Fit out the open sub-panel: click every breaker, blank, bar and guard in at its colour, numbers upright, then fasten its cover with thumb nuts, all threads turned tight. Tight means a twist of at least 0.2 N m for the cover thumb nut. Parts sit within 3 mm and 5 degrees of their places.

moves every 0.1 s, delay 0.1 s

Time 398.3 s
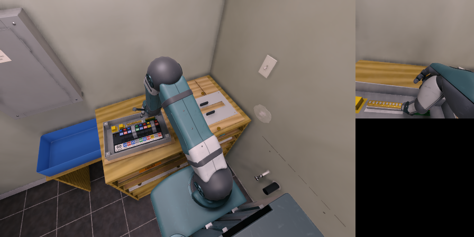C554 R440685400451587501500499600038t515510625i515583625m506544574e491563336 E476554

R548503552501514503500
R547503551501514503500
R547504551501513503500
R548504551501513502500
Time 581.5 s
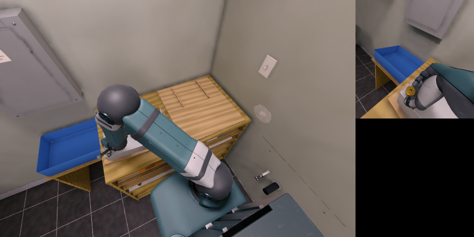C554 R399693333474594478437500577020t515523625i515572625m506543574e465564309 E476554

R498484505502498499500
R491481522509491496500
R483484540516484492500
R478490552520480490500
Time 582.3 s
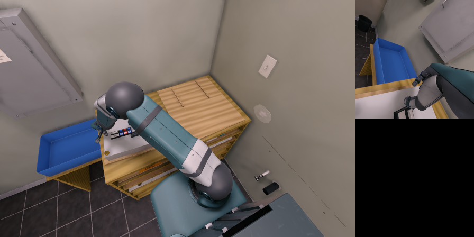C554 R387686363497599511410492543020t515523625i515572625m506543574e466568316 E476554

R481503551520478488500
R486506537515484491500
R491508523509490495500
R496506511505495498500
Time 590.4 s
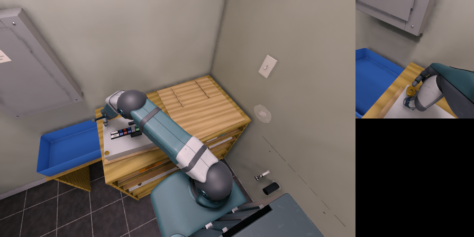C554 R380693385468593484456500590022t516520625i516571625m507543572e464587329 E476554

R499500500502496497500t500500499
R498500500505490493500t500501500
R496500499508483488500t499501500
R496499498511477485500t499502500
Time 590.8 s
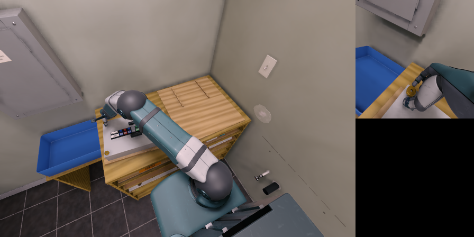C554 R380693385474595485450500586022t517520624i515571625m507544574e464587329 E476554

R496500498514473485500t498502500
R497500498515471486500
R498500497517471487500
R498500496518471489500t499501500
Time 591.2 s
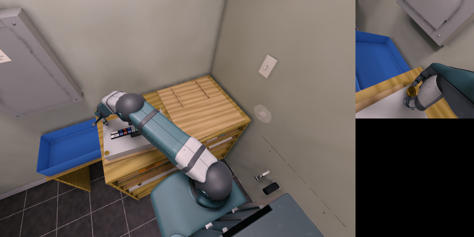C554 R379693385495600496425499566021t516522624i515571625m507544574e462589328 E476554

R499501495519472491500t499501500
R500501496519474493500
R500502497516480495500
R500501498511487497500t500505500i500495500
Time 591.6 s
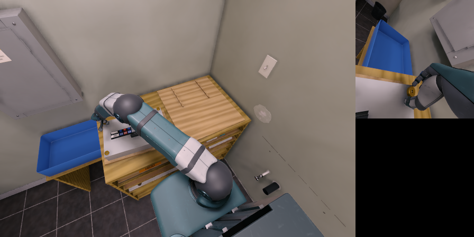C554 R379693385507597524405499530019t515523624i515571625m507544574e461588326 E476554

R500501499506493499500
Rt500505500i499495500
Rt501505500i500495500
Rt501505500i500495500
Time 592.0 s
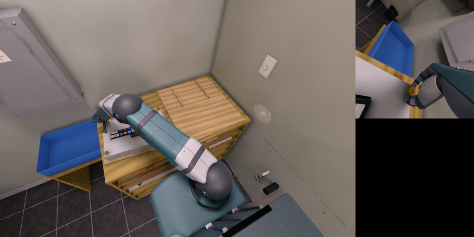C554 R379693385505592539401500513014t515526624i515567626m507544574e461587325 E476554

Rt501503499i501496499
R500501500499501500500t501507498i501493498m500500498
R500501500497503500500t501509498i501490498m500500497
R500500501494506501500i501491498
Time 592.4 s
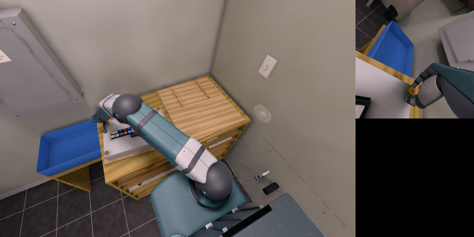C554 R379693384505592538401500514011t514528624i515564625m507544573e461587325 E476554

R500500502493508501500t501510498i501491498m500500497
R500500502493508501500t503511497i502490497m500500497
R501500502494508502500t503513497
R501500502494508502500t504514497i502489497m500500498
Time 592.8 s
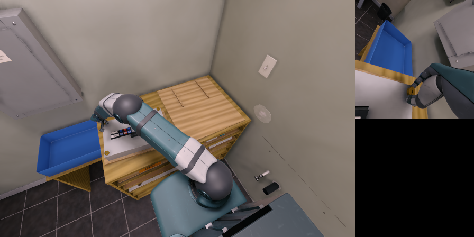C554 R379693384507596528403500525010t513528625i515563625m507544569e461588326 E476554

R501500502494508502500
R501500502494508502500t505516496i501487496m500500498
R501500502494508502500
R501500502494508502500t507518495i502485495m500500498
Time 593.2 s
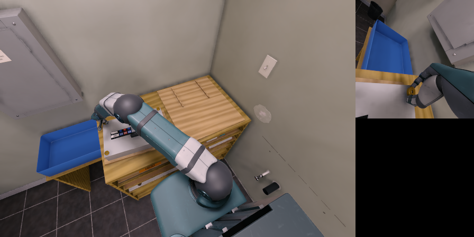C554 R379693384507598519407500536010t511528625i516563625m507544568e461589326 E476554

R501500503494508502500
R502500503495508502500t509520494i503483494m500501498
R502500502495508503500t509521493i502483494
R502500502495508503500t510522493i502482494m500501498
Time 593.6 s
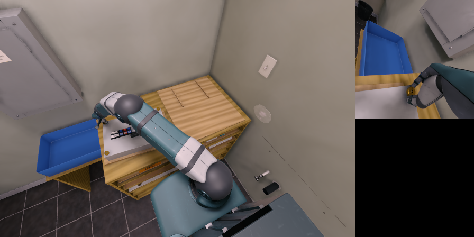C554 R379693385506599511411500545010t511529624i516563625m507544566e461590327 E476554

R501500501495508503500t510523493i502481493
R501500501495508503500
R501500501495508503500
R501500501495508503500
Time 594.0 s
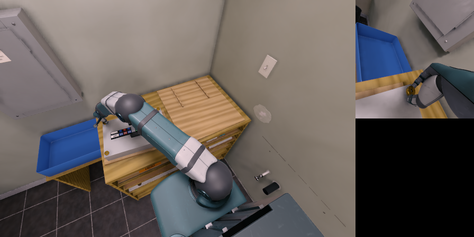C554 R379693385502600503417500556009t511530624i515562625m507545564e462590327 E476554

R500500500495508503500
R500500500496508503500t511522492i503481493m500500499
R501500500496508504500
R501500500496508504500
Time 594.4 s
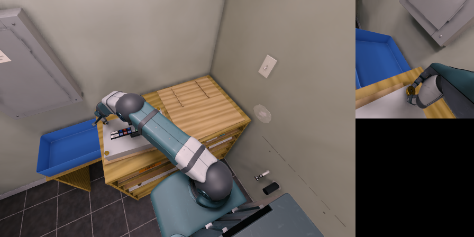C554 R379693385498600497423500564009t510530624i515562625m507545564e462590328 E476554

R501500501496508504500
R501500501496508504500t512522493
R501500501496508504500
R501500501496508504500
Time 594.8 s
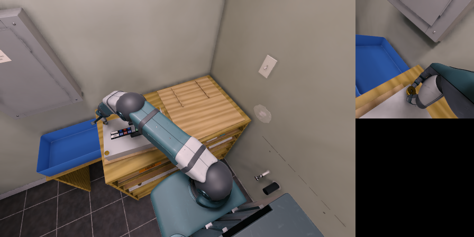C554 R379693385491599491432500573009t513530624i515563625m507545563e463589328 E476554

R502500501496508505500
R502500501496508505500
R502500501496508505500
R503500501496508505500
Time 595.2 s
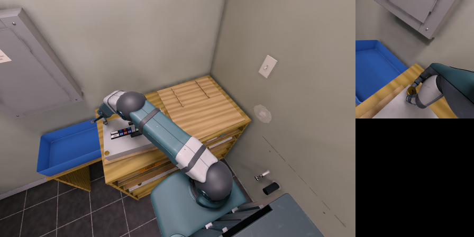C554 R379693385484598488440500580009t513530624i515563625m507545563e463588328 E476554

R503500501496508506500
R503501502497508506500
R503501502497508506500t511522493
R503501502496508506500
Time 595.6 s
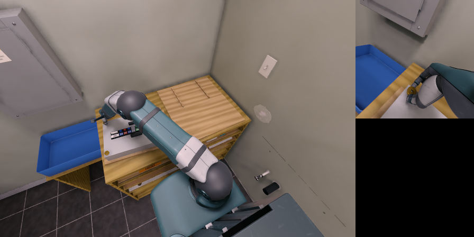C554 R379693385475596485449500586009t512530624i515563625m507545563e464587328 E476554

hold
R502501501499502502500
hold
hold
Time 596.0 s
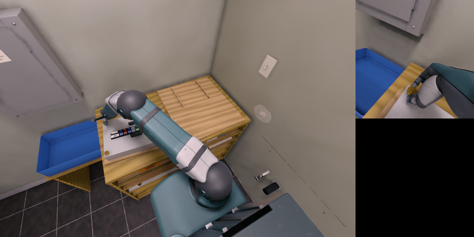C554 R379693385468594484455500589009t512531624i515564625m507545563e464587328 E476554

Rt510516495i502485495
Rt503505499i500495499
Rt500499500i500501500
Rt500496500i500503500
Rt500495500i500505500
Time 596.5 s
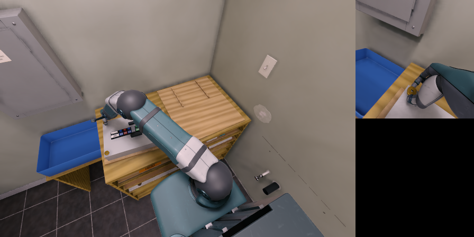C554 R379693385468593484455500589010t511530624i515565626m507545563e464587329 E476554

Rt502492500i500506499m500499505
Rt503492501i500504500m500498507
R501501501500500500500t503492501m499498508
Rt503494501m499500506
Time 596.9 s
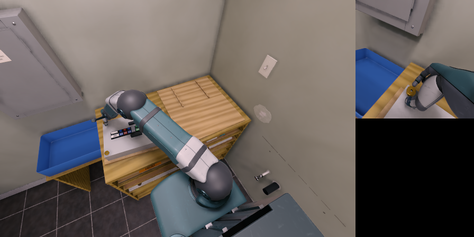C554 R380693385468593484456500590019t514524624i515571625m507543568e464587329 E476554

Ri500499500m499501504
Rm500500502
Rm500500502
Rt500499500
R500499500
R503494501t500501500
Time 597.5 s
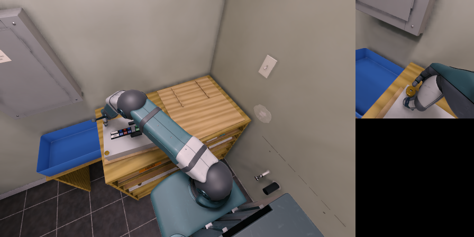C554 R380693385468593484456500590022t516520625i515571626m506543574e464587329 E476554

R509489503502499499500t499502500
R526490509506495495500t499503500
R544493515509492492500
R557496520511491490500
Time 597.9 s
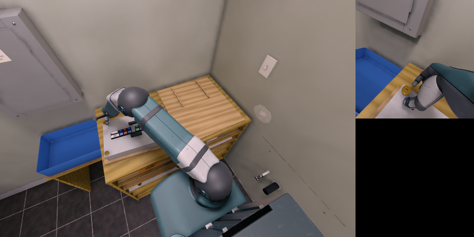C554 R385690387471595487453498588021t516521624i515571626m506543574e467582329 E476554

R562497521512490489500
R564499521512490487500
R565499522512490487500
R565499522511491486500
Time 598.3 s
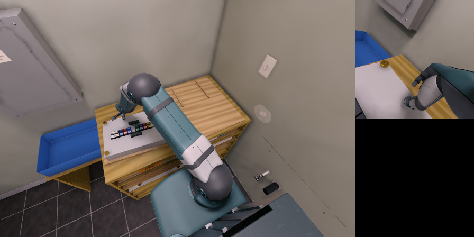C554 R407689395485599499442492581019t516523624i515571626m506543574e477573333 E476554

R565499522511491486500
R565499523510491486500
R564499523510492485500
R561500522509492486500
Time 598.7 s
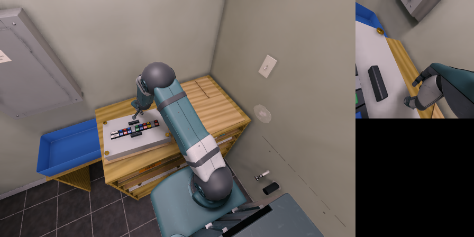C554 R435689404504599515430492571019t515523624i515571626m506543574e487567337 E476554

R556500519507493487500
R542500514505495490500
R528500510503497493500
R514500506
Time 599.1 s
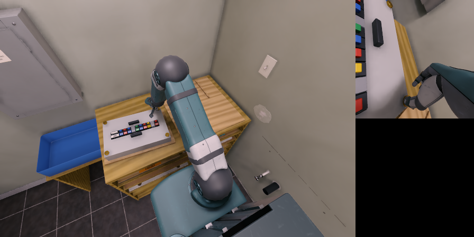C554 R459688413520594528422498562019t515523624i515571626m506543574e496565340 E476554

hold
hold
R501500500
hold
hold
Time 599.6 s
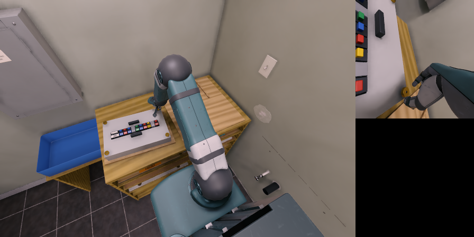C554 R464688415524592530421500561019t515523624i515571626m506543574e498565341 E476554

R501504500
R501509500
R500512500
R500511500
R500507499
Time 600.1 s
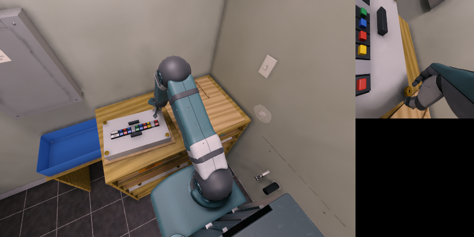C554 R464692415524592530421500561019t515523624i515571626m506543574e497567342 E476554

hold
R500500500
Rt500505500i500494500
hold
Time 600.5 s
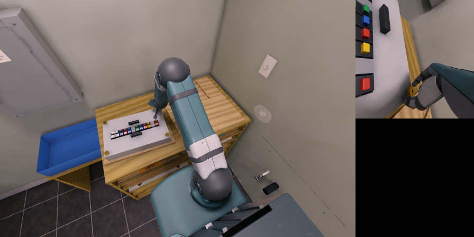C554 R464693415524592530421500561019t515523624i515571626m506543574e497568343 E476554

Rt500505500i500494500
Rt500505500i500494500
Rt500505500i500499500
Rt501505499i501494499
Rt501512497i502487496m500500497
Rt502519493i503479492
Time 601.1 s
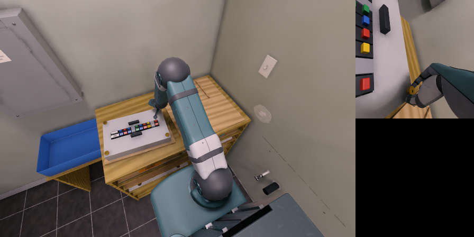C554 R464693415524592530421500561011t515528625i515565626m506543574e497568343 E476554

R500501500499502501500t502520493i503479492m500500497
R500500501497505503500t502522493i504478492m500500497
R501500501496507504500m500500497
R501500501495507504500m500500497
R500500501495508504500m500500497
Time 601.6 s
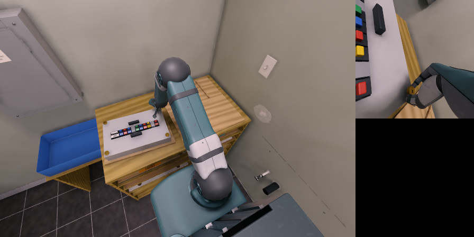C554 R464693415522594527424500565010t515529624i516563625m506543570e497568343 E476554

R500500501495508505500
R501500501496508505500m500500497
R501500501496507504500
R501500501496507504500t503518494i501482494m500500497
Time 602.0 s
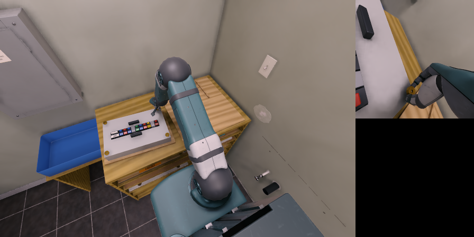C554 R465693415518597518432499573009t515529624i517563625m506544567e498568344 E476554

R501500501496508504500t504516495i501485495m500501498
R501500501496508505500t504510498i500491498m500501498
R502500501497508505500
R502500501497508505500m500501499
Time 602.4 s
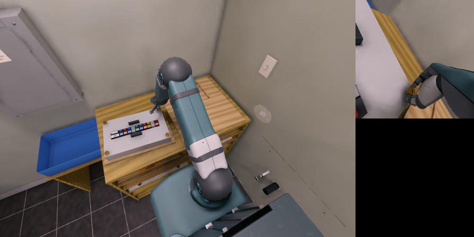C554 R465693415513599509441500581010t514529624i515563625m506544564e498568344 E476554

R502500501497508504500
R501500501497508504500
R501500501497508505500
R502500501498508505500
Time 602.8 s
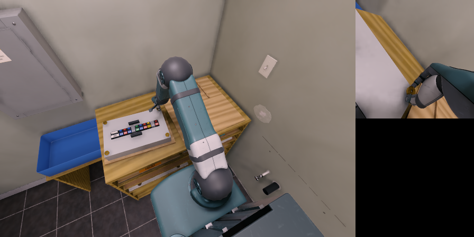C554 R465693416507600504451500587011t514529625i515564626m506545563e499568344 E476554

R502500501498508505500
R502500500498508505500
R501500500498508505500
R501500500498507505500
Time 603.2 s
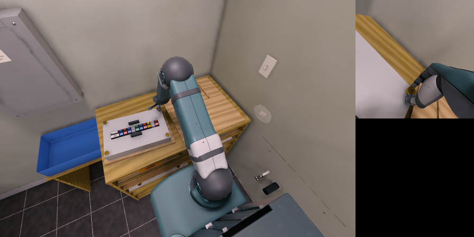C554 R465693416499600500462500592011t515529625i515563626m506545563e499568344 E476554

R502500500498507505500
R502500501498508505500
R502500501498508505500
R502500500499508505500
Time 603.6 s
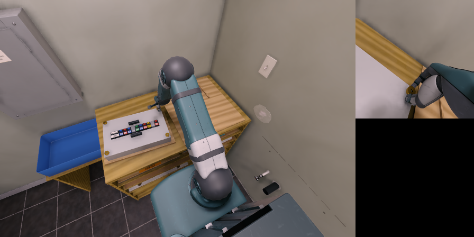C554 R465693416492600498472500596010t515529625i515564626m506545563e500568345 E476554

R502500500499508506500t503511497i501489497
R502500500499508506500t504513496i502487496
R502500500499508506500t504515495i502485495
R502501500499508506500t504517494i503483494
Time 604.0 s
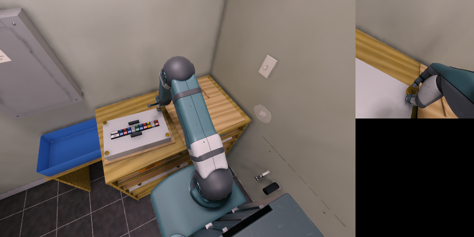C554 R465693416483599497483500599010t515529624i515563626m506545563e501568345 E476554

R502500500499508506500t504519494i503481493
R502500500500508506500t504521493i503480492
R502500499500508506500
R502500499500508506500i503481493
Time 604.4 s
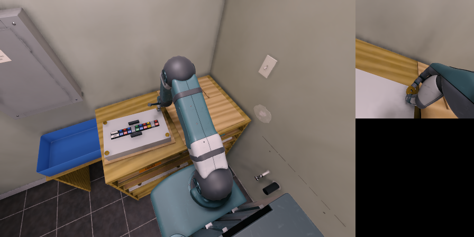C554 R466693416474597499495500600009t515529624i515562625m506545563e501568345 E476554

R502500499500508507500
R502500499500506505500
R502500500500503503500
hold
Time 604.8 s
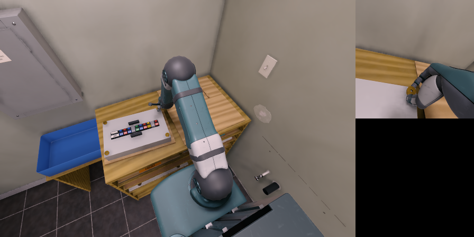C554 R466693415466594502505500600009t513530624i515563625m506545563e501568345 E476554

hold
Rt505516496i502485495
Rt502505499i501495499
Rt500499500i500501500
Rt500497500i500503500
Rt500495500i500505500
Rt501493500i500507500m500499505
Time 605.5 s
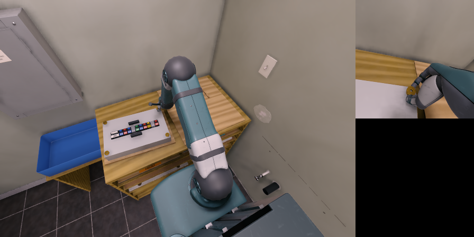C554 R466693415465594502506500600012t513528624i515565626m506545563e501568345 E476554

Rt502493500i500505500m500499506
Rt502494501m500500506
Rt501498501m500500506
R500500500t500501500m500500505
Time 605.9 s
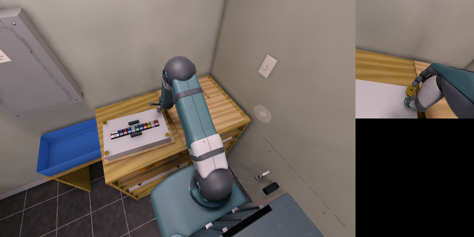C554 R466693415465594502506500600021t514522624i515571626m506544567e501568345 E476554

Rt500502500m500499504
Rt500502500m500500502
Rt500502500m500500502
R500500500500499499500
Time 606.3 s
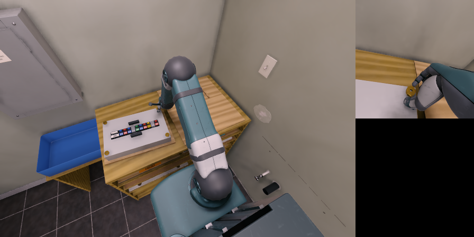C554 R466693415465594502506500600021t515522625i515571626m506544573e501568345 E476554

R499500500500496496500
R498500501500491492500
R496500501501483486500
R495499501503476482500
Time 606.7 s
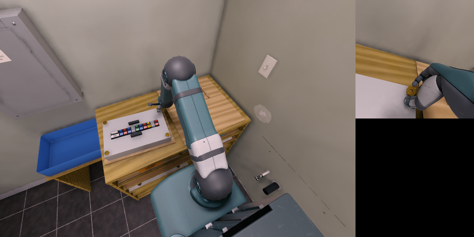C554 R466693416473596499497500600019t516523625i515571626m506544574e501568345 E476554

R495499500504473480500
R496500500506472480500
R496500499508471481500
R496500497510471482500t500499500
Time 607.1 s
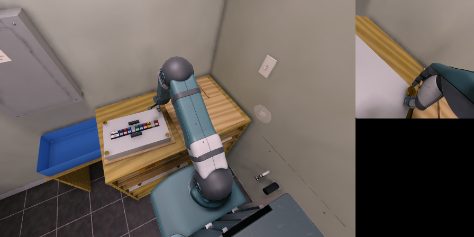C554 R465693416502600502458499591019t515523624i515571626m506544574e499568345 E476554

R497501496512472483500
R498501496513474484500
R499501497511480488500
R499501498508487492500t500505500i500495500
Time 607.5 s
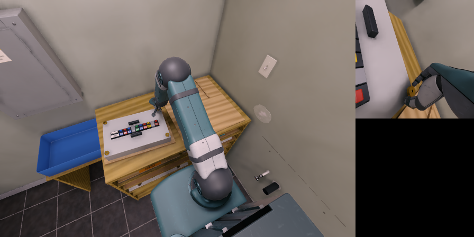C554 R465693415521595523426500567020t515523624i515571626m506544574e497568343 E476554

R499501499505493496500
Ri500494500
R500500500t500505500i500494500
Ri500494500
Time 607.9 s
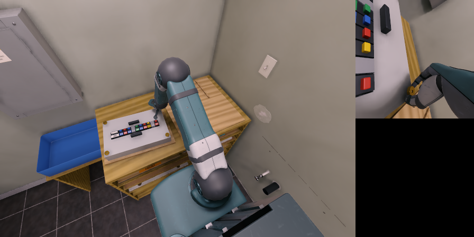C554 R464693415524592531420500560013t515527624i515566626m506544574e497568343 E476554

Rt500505500i500499500
Rt501507498i501492497m500500499
Rt501514496i502485495m500500497
R500500501499501500500t502520493i503478492
R500500501498503502500t501514496i502485496m500500497
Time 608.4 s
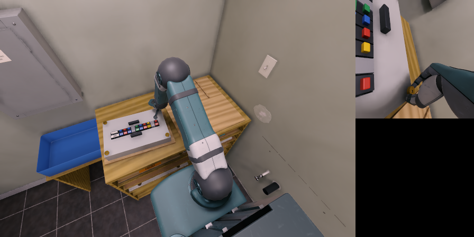C554 R465693415524592531421500561009t515529624i515563625m507544573e497568343 E476554

R500500501496506504500t500508498i501491498m500500497
R501500501495508505500m500500497
R501500502495508505500m500500497
R501500502495508504500m500500497
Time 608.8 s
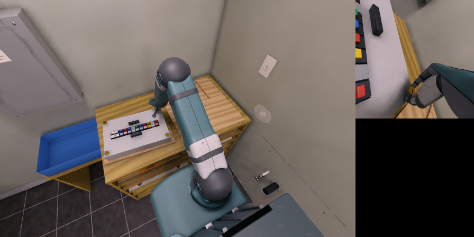C554 R465693415521595523426499568010t514529624i515563626m507544569e497568343 E476554

R501500501495508504500t502509497m500500497
R501500501496508504500t503511497i502490497m500500497
R502500501496508505500t503513496i502487496m500500497
R502500501496508505500t504516495i502486495m500500497
